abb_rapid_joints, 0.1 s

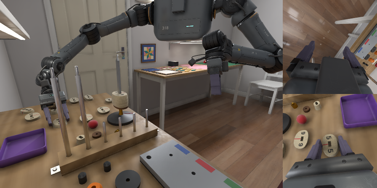R joints 65 44 -101 47 -23 44 -132, 633 -340 18, 33 67 -66, 90 -44 0, 53. L joints -1 43 -43 142 30 -108 111, 329 223 122, 31 18 -93, 95 -10 30, 94. Torso joints 425. Base. Camera 962 201 297, -85 -42 -31, -44 90 -2
T_ROB_R: MoveAbsJ [65.5,43.9,-101.2,47.0,-23.5,43.7,-132.3], vmax, fine, tool0;
T_ROB_R: g_MoveTo 52.9;
T_ROB_L: MoveAbsJ [-0.5,43.1,-43.0,141.8,29.6,-108.1,110.6], vmax, fine, tool0;
T_ROB_L: g_MoveTo 94.0;
Set_torso [424.6];
Set_base [0.0,0.0,0.0];

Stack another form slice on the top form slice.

T_ROB_R: MoveAbsJ [65.6,44.1,-101.4,47.5,-23.7,42.9,-132.3], vmax, fine, tool0;
T_ROB_R: g_MoveTo 48.0;
T_ROB_L: MoveAbsJ [-0.5,43.2,-43.0,141.9,29.6,-108.1,110.5], vmax, fine, tool0;
Set_base [0.1,0.2,0.0];
